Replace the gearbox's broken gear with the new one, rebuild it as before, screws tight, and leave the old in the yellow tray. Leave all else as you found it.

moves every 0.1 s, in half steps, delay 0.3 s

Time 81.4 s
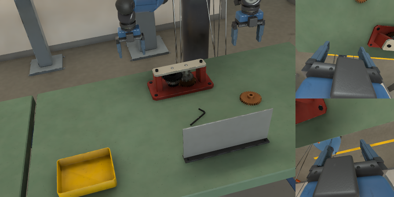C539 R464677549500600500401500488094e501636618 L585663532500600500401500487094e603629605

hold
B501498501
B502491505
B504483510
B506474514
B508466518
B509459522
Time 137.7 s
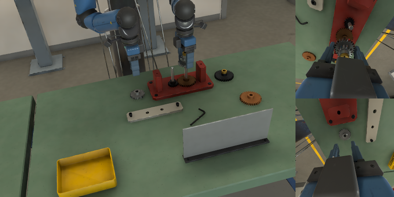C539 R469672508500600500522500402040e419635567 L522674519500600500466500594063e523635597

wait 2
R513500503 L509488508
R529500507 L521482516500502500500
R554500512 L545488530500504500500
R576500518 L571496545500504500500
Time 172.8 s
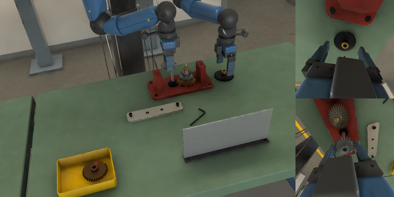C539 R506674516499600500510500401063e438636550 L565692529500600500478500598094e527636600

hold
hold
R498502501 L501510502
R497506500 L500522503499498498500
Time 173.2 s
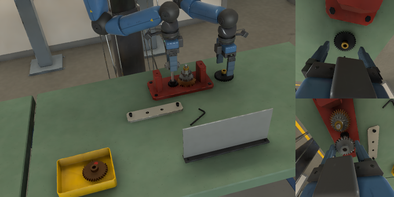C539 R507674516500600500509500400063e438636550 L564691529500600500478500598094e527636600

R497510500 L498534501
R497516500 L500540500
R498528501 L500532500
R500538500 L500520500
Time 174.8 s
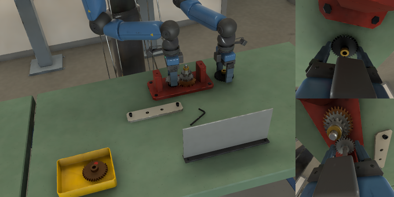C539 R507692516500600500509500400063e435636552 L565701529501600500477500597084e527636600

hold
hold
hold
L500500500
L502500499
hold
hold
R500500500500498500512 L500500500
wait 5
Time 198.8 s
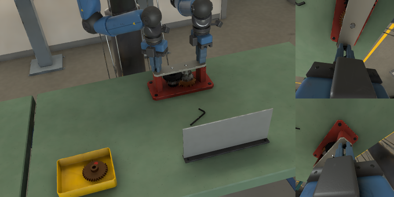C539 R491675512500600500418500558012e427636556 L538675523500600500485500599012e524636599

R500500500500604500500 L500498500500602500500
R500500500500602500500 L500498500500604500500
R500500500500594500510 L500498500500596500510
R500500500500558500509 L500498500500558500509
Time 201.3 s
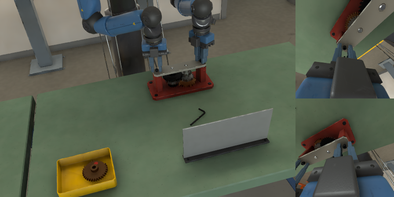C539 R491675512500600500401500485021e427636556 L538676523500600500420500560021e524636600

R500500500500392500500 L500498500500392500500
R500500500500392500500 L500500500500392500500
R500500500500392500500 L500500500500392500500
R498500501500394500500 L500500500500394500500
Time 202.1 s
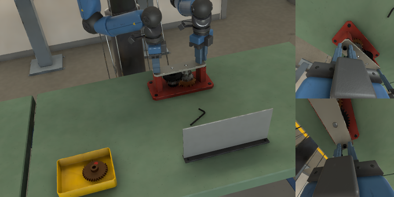C539 R491675512500600500521500402021e427636556 L538676523500600500445500416021e524636599

R500498500499394498500 L500500500499394498500
R500500500500394500500 L498500501499392498500
R500500500500392500500 L498500501498392501500
R500500500500392500500 L500500500498394501500
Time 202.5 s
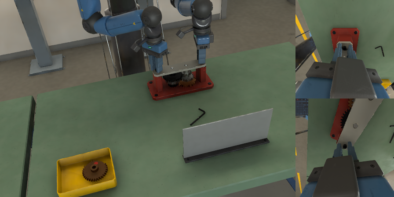C539 R491675512500600500586500449021e427636556 L538676523501600500523500403021e524636599

R500500500500394500500 L500500500500394500500
R500500500500394500500 L500498500500392500500
R500498500500400500500 L500498500500400500500
R498498501500438500500 L500500500500438500500
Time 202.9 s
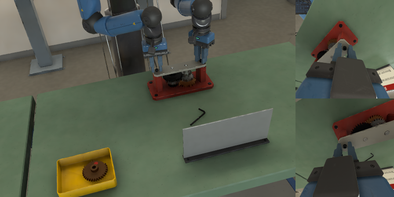C539 R491675512500600500596500528021e427636556 L538676523500600500587500450021e524636599

R498500501500478500500
hold
R500500500500500500486 L500498500500500500485
hold
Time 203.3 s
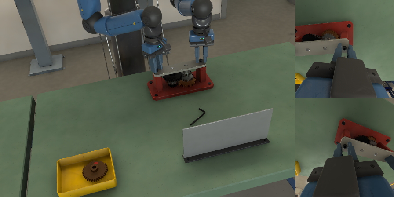C539 R491675512500600500572500569021e427636556 L538676523500600500600500496021e524636599

L500500500
hold
hold
hold
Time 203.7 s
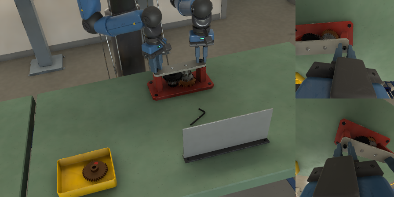C539 R491675512500600500572500569017e427636556 L538675523500600500600500497012e524636599

R500500500500508500500 L501500502500508500500
R500500500500544500500 L501500502500544500500
R500500500500582500500 L501500502500582500500
R500500500500598500500 L500500500500598500500
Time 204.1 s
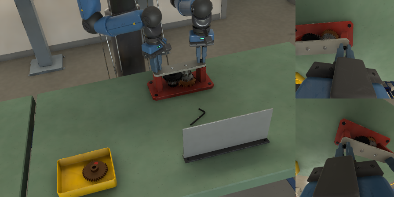C539 R491675512500600500574500567012e427636556 L538675523500600500600500494012e524636599

R500500500500602500500 L500500500500602500500
R500500500500602500500 L500500500500602500500
R499500498500602500500 L500500503500602500500
R499500498500602500500 L500500503500602500500
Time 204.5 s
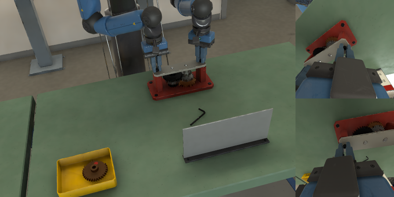C539 R491675512500600500600500505012e427636556 L538675523500600500573500432012e524636599

R499500498498604501500 L500500503502602499500
R499500498498604501500 L500500503502602499500
R499500498500602500500 L500500503500604500500
R497500500500602500500 L500500503500604500500
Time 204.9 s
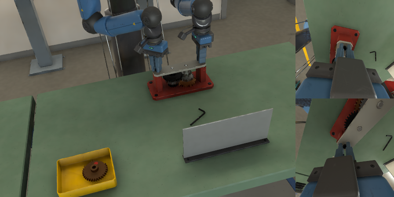C539 R491675512500600500574500433012e427636556 L538676523500600500504500400012e524636599

R497500500500602500500 L500500503502602499500
R497500500501602502500 L500500503502602499500
R498500501500602503500 L500500503502602499500
R498500501498604501500 L500500503502602499500
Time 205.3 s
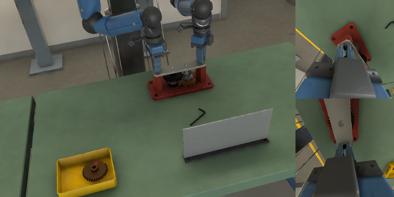C539 R491675512501600500506500400012e427636556 L538676523500600500432500426012e524636600

R498500501500604500500 L500500503502602499500
R498500501500602500500 L500500503500602500500
R498500501500602500500 L500500503500602500500
R498500501500602500500 L500500503502602499500
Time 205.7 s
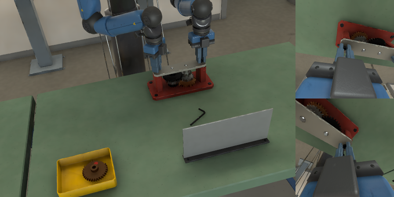C539 R491675512500600500434500425012e427636556 L538676523500600500400500495012e524636599

R498500501500602500500 L500500503502604499500
R498500501500602500500 L500500503500604500500
R498500501500602500500 L501500502500602500500
R498500501500602500500 L501500502502602499500
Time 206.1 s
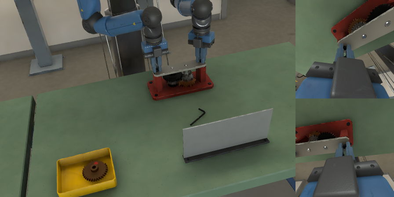C539 R491676512500600500400500493012e427636556 L538676523500600500426500567012e524636599

R498500501500604500500 L501500502502602499500
R498500501500604500500 L501500502500602500500
R500500500500602500500 L501500502500602500500
R500500500500602500500 L501500502500602500500
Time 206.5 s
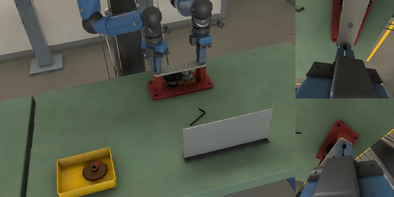C539 R491676512500600500425500566012e427636556 L538676523500600500494500600012e524636599

R500500500500602500500 L501500502500602500500
R500500500500602500500 L501500502499602498500
R500500500500596500510 L501500502500596500510
R500500500500560500509 L501500502500560500500
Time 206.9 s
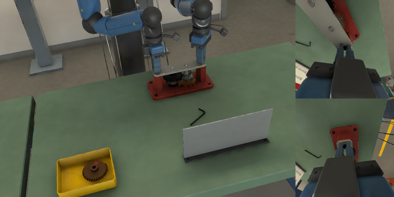C539 R491676512500600500493500600012e427636556 L538676523500600500566500575012e524636599

hold
hold
R501498502500500500500 L501500502500500500500
hold
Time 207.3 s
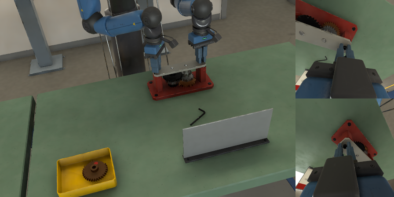C539 R491676512500600500538500593021e427636556 L538676523500600500593500538012e524636600

hold
hold
hold
hold
R500500500500484500500 L499500498500484500500
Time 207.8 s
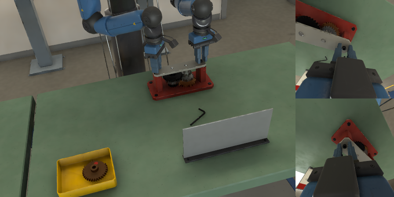C539 R491675512500600500538500593021e427636556 L538676523500600500593500538022e524636600

R499500498500464500500 L499498498500464500500
R499500498500434500500 L499498498500434500500
R500500500500408500500 L500500500500408500500
R500500500500396500500 L500500500500396500500
R498500501500392500500 L500500500500392500500
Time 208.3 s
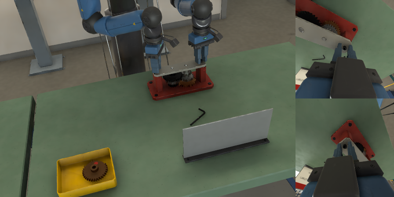C539 R491676512500600500519500598021e427636556 L538676523500600500583500555022e524636599

R498500501500392500500 L500500500500392500500
R500500500500394500500 L500500500500394500500
R500500500500394500500 L500498500500394500500
R500500500500392500500 L500498500500392500500
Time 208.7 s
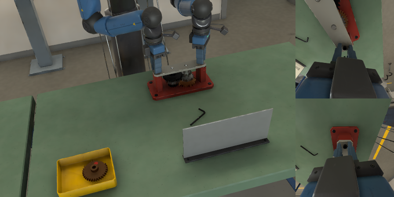C539 R491676512500600500443500582021e427636556 L538676523500600500519500598022e524636599

R500500500500392500500 L500500500500392500500
R500498500500394500500 L500500500500394500500
R500498500500394500500 L500500500500394500500
R500500500500392500500 L498500501500392500500
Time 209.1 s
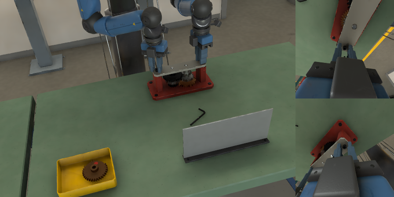C539 R491676512500600500401500515021e427636556 L538676523500600500442500581022e524636599

R500500500500392500500 L498500501500392500500
R500500500500394500500 L501500502500394500500
R500500500500394500500 L500498500500394500500
R500500500500392500500 L500498500500392500500
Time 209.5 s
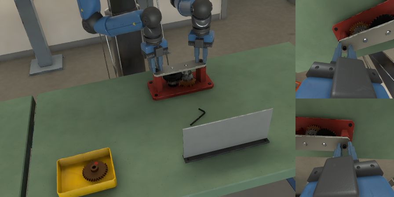C539 R491676512500600500421500438021e427636556 L538676523500600500401500513022e524636599

R500500500500392500500 L500500500500392500500
R500498500500394500500 L500500500500392500500
R501498502500394500500 L500500500499392498500
R501500502500392500500 L500500500499394498500
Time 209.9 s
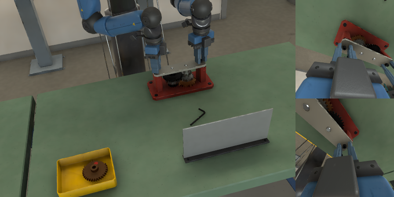C539 R491676512500600500491500400021e427636556 L538676523500600500423501437022e524636599

R498500501500392500500 L500500500498394501500
R498500501500392500500 L500498500498392501500
R500500500499392498500 L501498502500392500500
R500500500499394498500 L498500501500394500500
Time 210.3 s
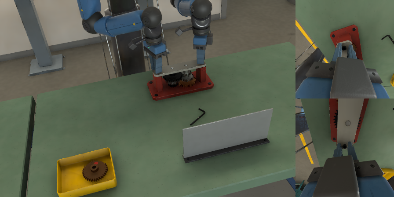C539 R491676512500600500567500425021e427636556 L538676523501600500493500400022e524636599

R500500500498394501500 L500500500500394500500
R500498500498392501500 L500500500500392500500
R500498500500392500500 L500500500499392498500
R500500500500400500500 L500500500499400498500
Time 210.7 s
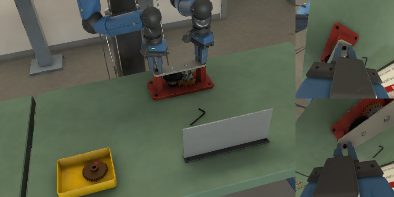C539 R491676512500600500600500497021e427636556 L538676523500600500568500427022e524636599

R500500500500438500500 L500500500500438500500
hold
hold
R500500500500500500486 L500498500500500500485
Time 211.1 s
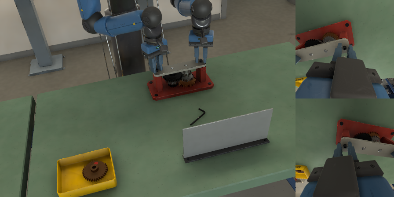C539 R491676512500600500575500566021e427636556 L538676523501600500600499493022e524636599

hold
hold
hold
hold
hold
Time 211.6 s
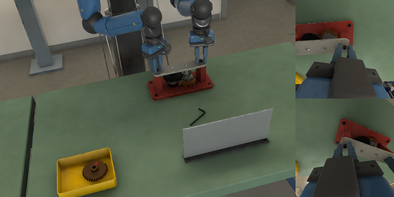C539 R491676512500600500572500569021e427636556 L538676523500600500600500497022e524636599

R497500500500508500500 L500500500500508500500
R497500500500544500500 L500500500500544500500
R498500501500582500500 L500500500500582500500
R499500498500600500500 L500500500500598500500
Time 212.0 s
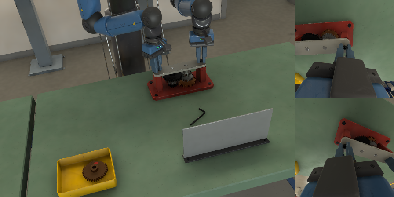C539 R491676512500600500574500568011e427636556 L538676523500600500600500494012e524636599

R497500500500604500500 L501500502500602500500
R499500498500604500500 L501500502500602500500
R497500500500602500500 L501500502500602500500
R497500500500604500500 L500500500500602500500
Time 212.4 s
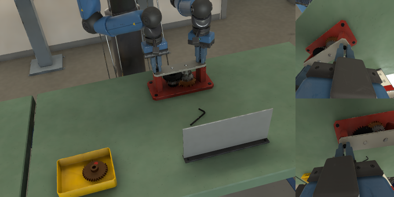C539 R491676512500600500600500505011e427636556 L538676523500600500573500432012e524636599

R497500500501604502500 L500500500502602499500
R499500498501602502500 L500500500502602499500
R500500500500604500500 L500500500500602500500
R500500500500604500500 L502500499500604500500
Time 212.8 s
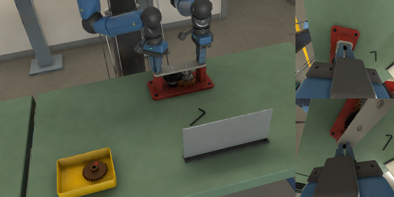C539 R491676512500600500575500433011e427636556 L538676523500600500504500400012e524636599

R500500500500602500500 L502500499500604500500
R500500500500602500500 L502500499500602500500
R500500500500602500500 L502500499500602500500
R499500498500602500500 L502500499500602500500
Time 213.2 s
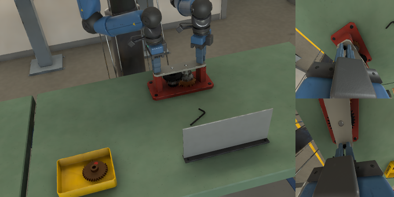C539 R491676512500600500506500400011e427636556 L538676523500600500432500426012e524636599

R499500498500602500500 L500500497500602500500
R499500498500602500500 L499500498502602499500
R499500498500602500500 L499500498500602500500
R500500500500604500500 L499500498500604500500
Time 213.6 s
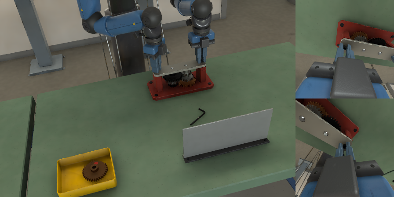C539 R491676512500600500434500425011e427636556 L538676523500600500400500495012e524636599

R500500500500604500500 L499500498500602500500
R499500498500602500500 L499500498500602500500
R499500498500602500500 L499500498500602500500
R499500498500602500500 L499500498500602500500
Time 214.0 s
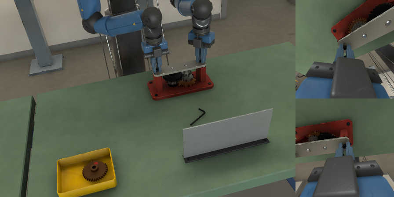C539 R491676512500600500400500494011e427636556 L538676523500600500425500567012e524636599

R499500498500602500500 L499500498500604500500
R499500498500602500500 L499500498500604500500
R499500498500602500500 L497500500500602500500
R499500498500602500500 L498500501500602500500
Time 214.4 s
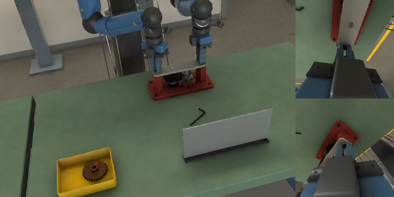C539 R491676512500600500425500566011e427636556 L538676523500600500494500600012e524636599

R499500498500604500500 L498500501500602500500
R499500498499604498500 L498500501502602499500
R499500498500596500510 L498500501502596499510
R499500498500558500500 L498500501500558500509
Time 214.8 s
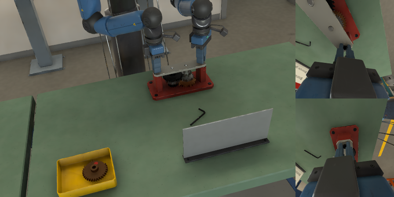C539 R491676512500600500493500600011e427636556 L538676523500600500566500575012e524636599

R499500498498520501500 L498500501501520502500
hold
hold
hold
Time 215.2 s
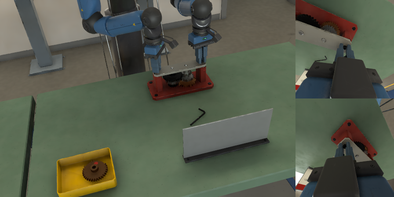C539 R491676512500600500538500592012e427636556 L538676523500600500593500538022e524636599

hold
hold
R500498503500484500500 L501500502499484498500
R500498503500464500500 L503500500499464498500
R500498503500434500500 L500500500500434500500
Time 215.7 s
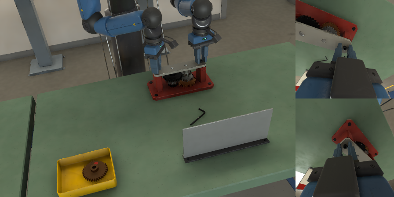C539 R491676512500600500538500593021e427636556 L538676523500600500593500538021e524636599

R500498500500406500500 L500498500500406500500
R500500500500394500500 L500498500500396500500
R500500500500394500500 L500500500500394500500
R500500500500394500500 L500500500500392500500
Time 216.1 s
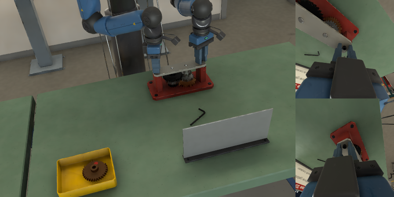C539 R491676513500600500491500600021e427636556 L538676523501600500565500576021e524636599

R500500500500392500500 L500500500500392500500
R500500500500392500500 L500500500500394500500
R500500500500394500500 L500500500500394500500
R500498500500394500500 L500500500500392500500
